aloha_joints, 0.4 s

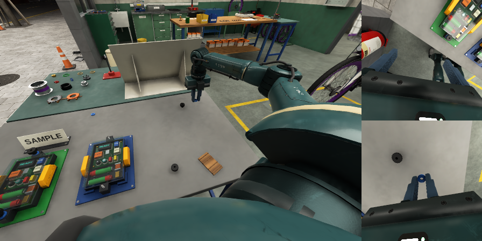R joints 76 61 -75 73 -97 90 30, 511 -457 78, 0 0 -100, -34 -94 0, 19. L joints -24 119 26 97 116 -85 19, 421 416 237, 0 0 -100, 0 -100 0, 110. Torso joints 398. Base. Head -37 44. Camera 95 -49 479, 58 -43 -69, -60 -80 0
[-0.422, 2.081, 0.449, 1.696, 2.027, -1.492, 0.326, 1.00, 1.322, 1.069, -1.308, 1.268, -1.699, 1.574, 0.531, 0.17, 0.398, 0.000, 0.000, 0.000, -0.640, 0.768]

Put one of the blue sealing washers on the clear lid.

[-0.423, 2.081, 0.449, 1.696, 2.027, -1.491, 0.326, 1.00, 1.351, 1.056, -1.346, 1.629, -1.673, 1.610, 0.907, 0.00, 0.398, 0.000, 0.000, 0.000, -0.640, 0.768]
